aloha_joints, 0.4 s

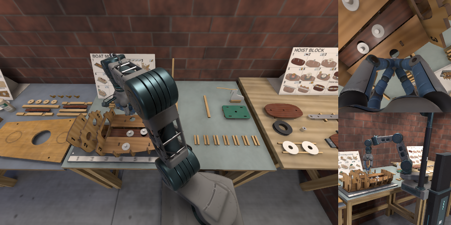R joints -56 18 17 96 2 68 29, 465 368 116, 1 -1 -100, 99 12 1, 8, tips 0 -12 156, 12 0 155, 0 15 157, -16 0 157. Torso joints 579. Base. Head 0 52. Camera 16 163 665, 62 0 -78, 0 -100 0
[-0.970, 0.312, 0.289, 1.668, 0.043, 1.185, 0.499, 0.05, 0.000, -0.012, 0.156, 0.012, 0.000, 0.155, 0.000, 0.015, 0.157, -0.016, 0.000, 0.157, 0.579, 0.000, 0.000, 0.000, 0.001, 0.899]

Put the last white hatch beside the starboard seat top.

[-0.987, 0.310, 0.315, 1.723, 0.051, 1.110, 0.512, 0.00, -0.001, -0.005, 0.153, -0.001, 0.000, 0.148, -0.003, -0.001, 0.148, 0.002, 0.000, 0.147, 0.579, 0.000, 0.000, 0.000, 0.001, 0.899]
